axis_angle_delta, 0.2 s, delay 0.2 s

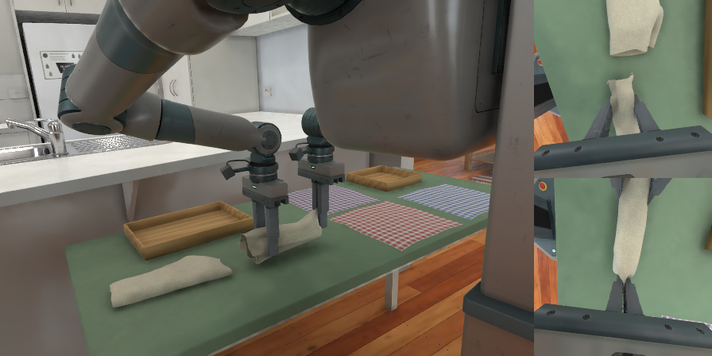R 425 -227 56, 0 0 -100, 99 -14 0, 4. L 445 -60 38, -1 0 -100, 99 -14 -1, 41. Base. Camera -175 437 413, 75 -61 -25, -64 -76 -5

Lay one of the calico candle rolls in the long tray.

right position: 2.4 0.1 1.6; rotation: -0.99 -0.11 0.08 0.4; gripper: 0.0
left position: 2.4 -0.1 1.6; rotation: -0.52 -0.85 0.03 0.6; gripper: 3.3
base: 0.0 0.0 0.0
